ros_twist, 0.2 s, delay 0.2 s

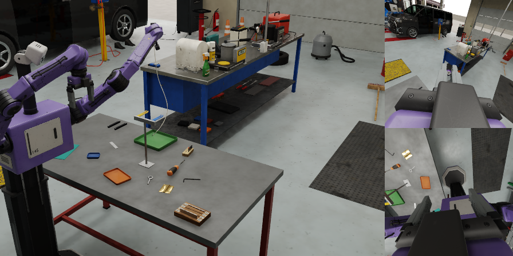R 352 66 578, 0 0 -100, 0 -100 0, 94. L 144 794 743, -68 72 -15, 73 68 0, 13. Base. Camera 1751 -1054 1257, -53 74 -42, 81 58 1

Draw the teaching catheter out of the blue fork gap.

right_twist: {linear: {x: 0.000, y: 0.000, z: 0.000}, angular: {x: 0.00, y: 0.00, z: 0.00}}
right_gripper: {position: 0.094}
left_twist: {linear: {x: 0.000, y: 0.000, z: 0.000}, angular: {x: 0.00, y: 0.00, z: 0.00}}
left_gripper: {position: 0.000}
cmd_vel: {linear: {x: 0.000, y: 0.000}, angular: {z: 0.00}}
